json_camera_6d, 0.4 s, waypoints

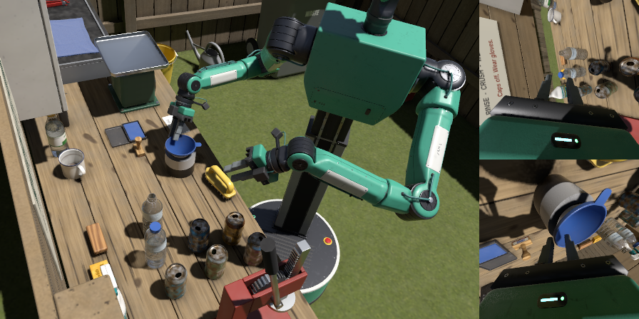R -251 -89 1601, -31 93 17, 61 33 -72, 23. L -22 39 1181, -87 26 42, 48 64 60, 30. Camera 1259, 14 -68 -72
{"right": {"position": [-0.251, -0.089, 1.601], "rotation": [0.730, 0.120, 0.672, 0.608, 0.334, -0.720], "gripper": 0.023}, "left": {"position": [-0.022, 0.039, 1.181], "rotation": [0.114, -0.727, 0.678, 0.481, 0.637, 0.603], "gripper": 0.030}}

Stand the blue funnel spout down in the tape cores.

{"right": {"position": [-0.239, -0.128, 1.590], "rotation": [0.730, 0.120, 0.672, 0.608, 0.334, -0.720], "gripper": 0.023}, "left": {"position": [-0.022, 0.039, 1.181], "rotation": [0.114, -0.727, 0.678, 0.480, 0.637, 0.603], "gripper": 0.030}}
